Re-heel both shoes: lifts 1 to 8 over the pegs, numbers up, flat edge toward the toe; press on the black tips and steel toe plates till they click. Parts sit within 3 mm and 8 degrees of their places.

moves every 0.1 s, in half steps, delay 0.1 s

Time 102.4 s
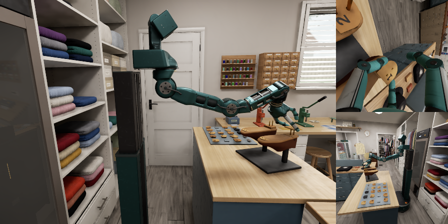C512 R672567484569572503554451432068t500480655i541523652m448530652e580539472

hold
hold
hold
hold
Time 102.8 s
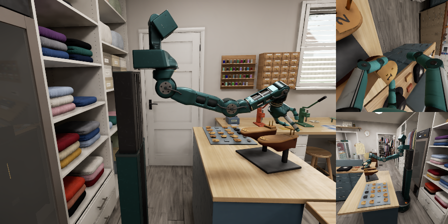C512 R672566484569572503554451431068t500480655i541523652m448530652e580539472

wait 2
R500514502
R500528502
R500536500
R500534500
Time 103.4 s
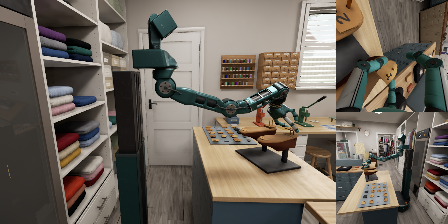C512 R672569484569572503554451431068t500480655i541523652m448530652e579540472

R500526500
R500516500
R500508500
hold
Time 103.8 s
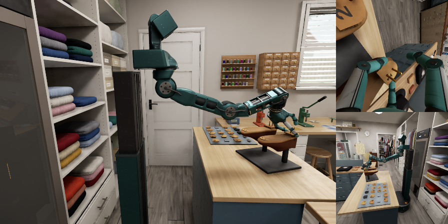C512 R672574484569572503554451431068t500480655i541523652m448530652e578543472

hold
hold
Rt500487498i488493500m492505500
Rt500491497i488493501m489506500
Rt500491496i488493500m487507498
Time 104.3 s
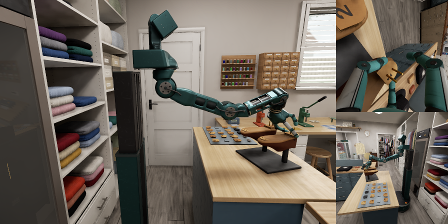C512 R672575484569572503554451431068t500478654i539522653m447530653e578543472

Rt500492499i490494500m494503499
Rt500497501m501499500
Rt500501502m505497501
Rt500504501
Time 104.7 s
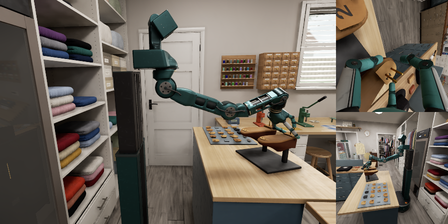C512 R672575484569572503554451432073t500466652i525515653m437536652e578543472

hold
hold
R500466500
R497436505500498500500
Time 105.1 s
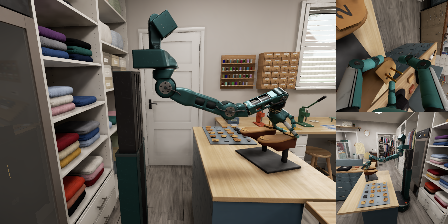C512 R672575484569572503554451432066t500470653i523513653m441534653e578543472

R487424530500492500500
R475434560500486500500
R475444585503484495500
R482454599507482489500
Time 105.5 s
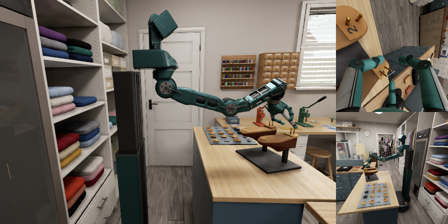C512 R670561490569572506557451434066t500470653i523513653m442534653e580539475

R485460605507480487500
R483462603508478485500
R481462604507474487500
R479462602507474487500
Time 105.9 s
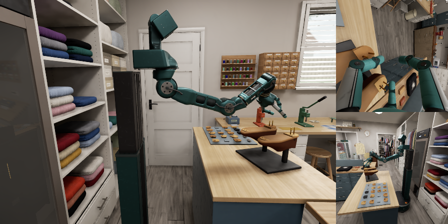C512 R666552512573565520562449440066t500470653i523513653m442534653e579540484

R477460603505470487500
R474464605501468486500
R474464605494464482500
R477468602486460474500
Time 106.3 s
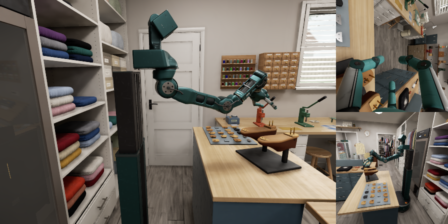C512 R661544534573557537568444453066t500470653i523513653m442534653e578538493

R485474587475456467500
R493480570464456460500
R500490543455458458500
R505498520450460461500
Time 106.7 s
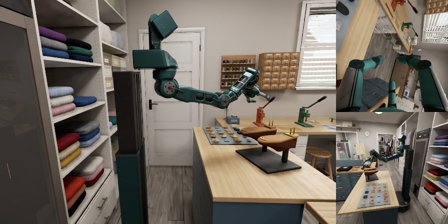C512 R658538553571549550563424485066t500470653i523513653m442534653e577533503

R508504502445464464500
R507506489442466467500
R503508480437466472500
R500510473435466478500
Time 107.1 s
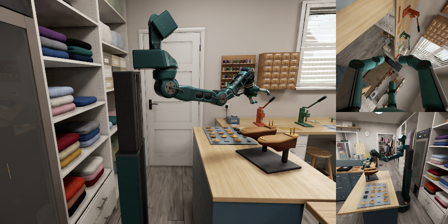C512 R659538555570550551538413532066t500470653i523513653m442534653e575531509

R497512468434468484500
R492512463433470488500
R485508459430470493500
R479506460430470499500
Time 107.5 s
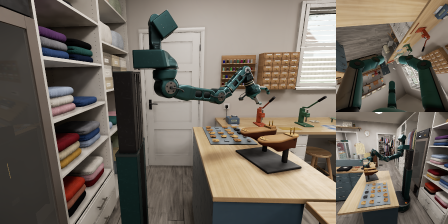C512 R659541549567561543517432571066t500470653i523513653m442534653e574529513

R472502462429472505500
R462498468430472510500
R449496481431470514500
R435496498434466517500
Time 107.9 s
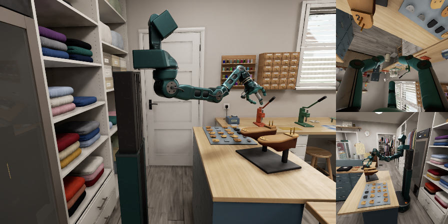C512 R653542540558580517496481598066t500470653i523513653m442534653e571528518

R420498524444462517500
R409502546455460516500
R405512559468458513500
R408516566482456508500
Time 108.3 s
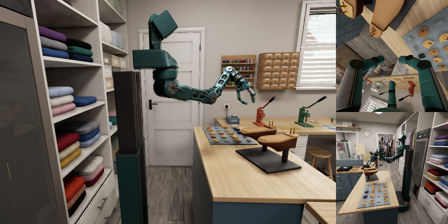C512 R636542543546589497469519593066t500470653i523513653m442534653e563533528

R410520567493454504500
R408518564498452501500
R408508564500444492500
R407498562502438482500
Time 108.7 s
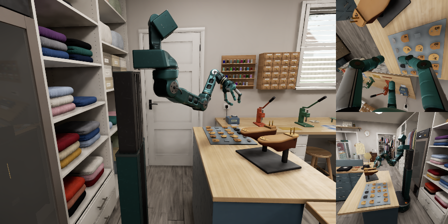C512 R619545556543590502444526579066t500470653i523513653m442534653e551546534

R400492548505438479500
R394488530507444479500
R389488508509452482500
R391490490508458485500
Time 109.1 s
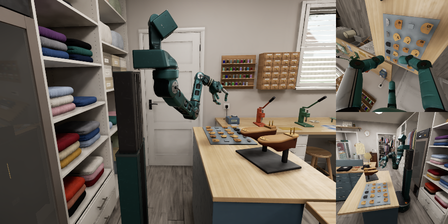C512 R596544568549583527418535545066t500470653i523513653m442534653e536561535

R404492479506468491500
R422494473505476495500
R455496483
R485500492502496500500
